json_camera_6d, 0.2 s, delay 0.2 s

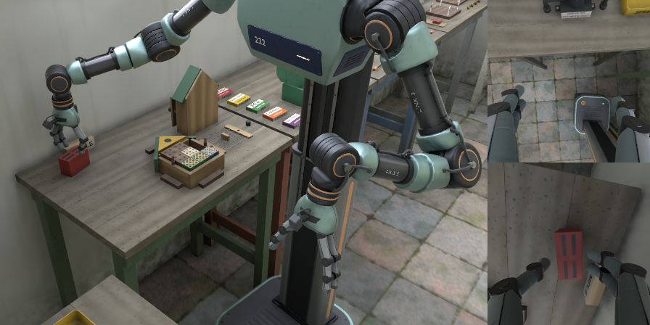R -544 -48 1590, -2 83 56, -90 -26 35, 56, tips 0 -37 146, 12 36 147, -12 36 147. L 115 199 998, -21 89 39, -69 -42 59, 126, tips 0 75 145, 12 -74 147, -12 -74 147. Base. Camera 1801, 3 -83 -56
{"right": {"position": [-0.544, -0.048, 1.590], "rotation": [-0.438, 0.496, -0.750, -0.899, -0.260, 0.353], "gripper": 0.056, "thumb": [0.000, -0.037, 0.146], "index": [0.012, 0.036, 0.147], "middle": [-0.012, 0.036, 0.147]}, "left": {"position": [0.115, 0.199, 0.998], "rotation": [-0.689, 0.152, -0.709, -0.694, -0.419, 0.585], "gripper": 0.126, "thumb": [0.000, 0.075, 0.145], "index": [0.012, -0.074, 0.147], "middle": [-0.012, -0.074, 0.147]}, "base": [0.000, 0.000, 0.000]}

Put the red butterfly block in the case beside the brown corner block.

{"right": {"position": [-0.544, -0.032, 1.600], "rotation": [-0.437, 0.496, -0.750, -0.899, -0.261, 0.352], "gripper": 0.044, "thumb": [0.000, -0.032, 0.146], "index": [0.012, 0.029, 0.147], "middle": [-0.012, 0.031, 0.147]}, "left": {"position": [0.115, 0.199, 0.998], "rotation": [-0.689, 0.152, -0.709, -0.694, -0.420, 0.585], "gripper": 0.126, "thumb": [0.000, 0.075, 0.145], "index": [0.012, -0.074, 0.147], "middle": [-0.012, -0.074, 0.147]}, "base": [0.000, 0.000, 0.000]}
